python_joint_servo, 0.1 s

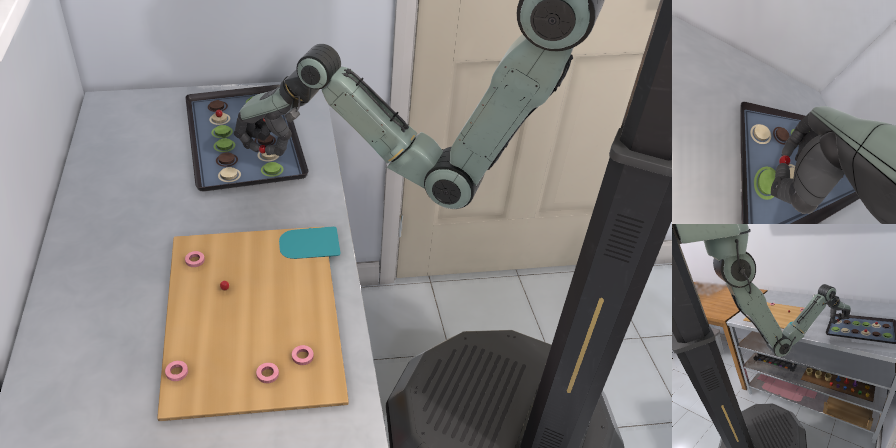R joints -3 13 114 1 -89 -1, 630 50 847, 2 1 -100, 100 7 2, 4, tips 22 38 129, 24 70 131, 8 52 85, -13 49 76. Torso joints 571. Base. Camera -112 1126 1796, 35 -66 -67, -89 -46 0
arm.servo_j([-0.046, 0.229, 1.991, 0.023, -1.553, -0.018])
arm.gripper.move(0.004)
arm.move_thumb(0.022, 0.038, 0.129)
arm.move_index(0.024, 0.070, 0.131)
arm.move_middle(0.008, 0.052, 0.085)
arm.move_ring(-0.013, 0.049, 0.076)
torso.move(0.571)
base.move(0.000, 0.000, 0.000)

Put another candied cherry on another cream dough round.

arm.servo_j([0.025, 0.246, 1.951, 0.062, -1.530, -0.077])
arm.gripper.move(0.002)
arm.move_thumb(0.022, 0.040, 0.129)
arm.move_index(0.024, 0.069, 0.130)
arm.move_middle(0.008, 0.052, 0.086)
arm.move_ring(-0.014, 0.049, 0.076)
